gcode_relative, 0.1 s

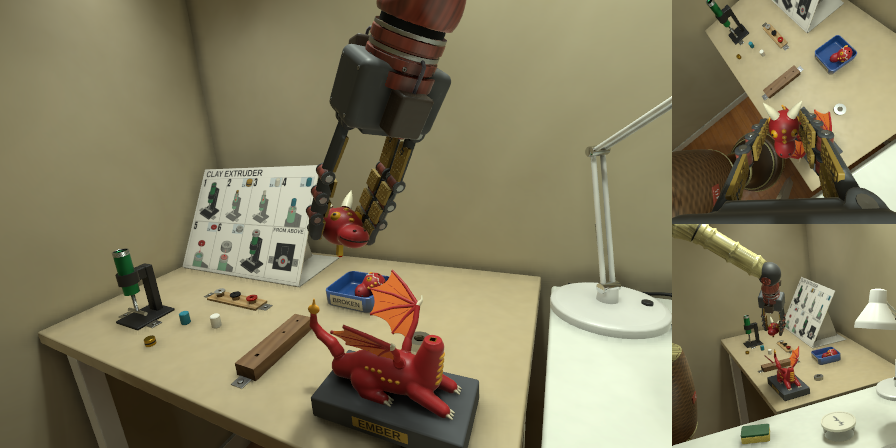R 529 136 259, -6 49 -87, 96 -22 -20, 49. Camera 276 -184 371, 58 77 -27, 77 -62 -11

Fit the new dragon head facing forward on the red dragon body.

G91 G1 X7.4 Y-18.0 Z-3.0 A1.1 B-0.8 C3.9 S39.9
